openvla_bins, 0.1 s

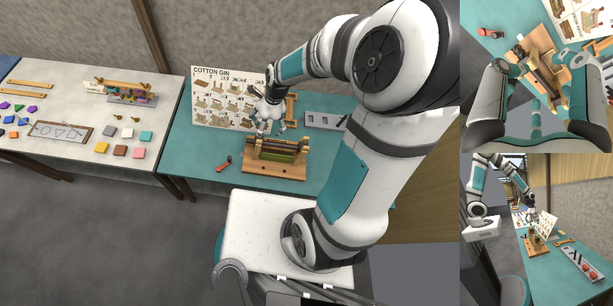R 142 -116 799, -1 43 90, 99 14 -6, 86, tips 0 -33 146, 51 -17 147, 36 49 147, -35 48 148, -51 -16 147. Base. Camera 1723, 0 -44 -90

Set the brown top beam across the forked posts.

140 109 128 128 128 128 148 128 128 128 128 128 128 128 128 128 127 130 128 128 128 128 128 128 128
